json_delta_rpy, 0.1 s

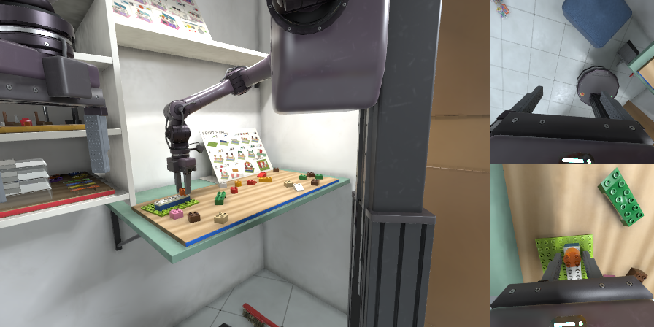R 491 -232 67, 0 0 -100, -89 46 0, 40. L 348 351 259, 0 0 -100, 0 -100 0, 110. Base. Camera 100 560 308, 19 -97 -17, -98 -19 -4

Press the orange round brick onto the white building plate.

{"right": {"position": {"x": -0.5, "y": -0.1, "z": 0.6}, "grip": 0.41}}
